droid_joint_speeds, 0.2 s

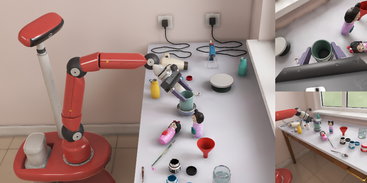R joints -37 8 -37 86 -21 42 -145, 648 -32 867, 70 -30 -64, -39 -92 0, 66. Torso joints 186. Camera 617 -1492 1942, -11 81 -58, 99 7 -8

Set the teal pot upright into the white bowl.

[0.00, 0.00, 0.00, 0.00, -0.01, 0.00, 0.00, 0.11, 0.000]
